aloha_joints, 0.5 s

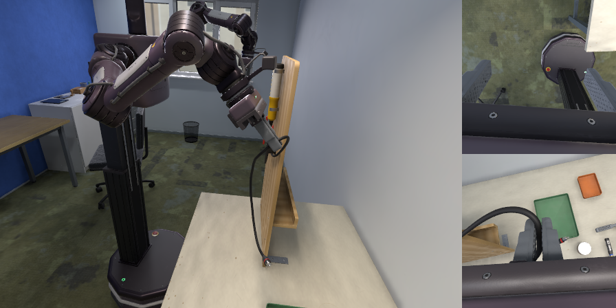R joints 62 55 -16 70 -84 -34 80, 657 -490 561, 67 -2 -74, -3 -100 1, 7. L joints -22 139 27 103 -73 42 131, 464 325 562, 0 0 -100, 0 -100 0, 110. Torso joints 945. Base. Camera 652 -983 760, -16 89 -43, 98 21 6
[-0.379, 2.428, 0.470, 1.800, -1.277, 0.736, 2.288, 1.00, 1.075, 0.965, -0.275, 1.218, -1.464, -0.594, 1.388, 0.06, 0.945, 0.000, 0.000, 0.000]

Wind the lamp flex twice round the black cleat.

[-0.380, 2.428, 0.470, 1.801, -1.276, 0.735, 2.288, 1.00, 1.731, 1.077, -1.096, 1.384, -1.467, -0.234, 1.785, 0.05, 0.945, 0.000, 0.000, 0.000]
